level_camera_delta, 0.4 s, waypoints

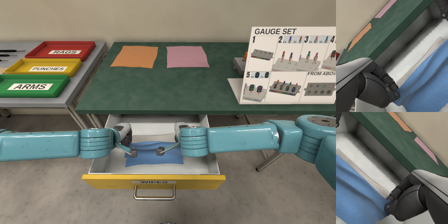R 44 510 286, -1 100 0, -3 0 100, 0, tips 14 42 122, 18 56 124, 4 54 123. L -156 508 281, 0 100 1, -4 1 -100, 0, tips 15 -43 123, 19 -57 125, 4 -57 124. Base. Head 0 49. Camera 1311, 0 75 66, 100 0 0

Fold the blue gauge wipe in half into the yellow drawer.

R500460490507500500501t504520490i502485494m501496498 L500455485500500500500t504478489i501517493m501506497 B501500500
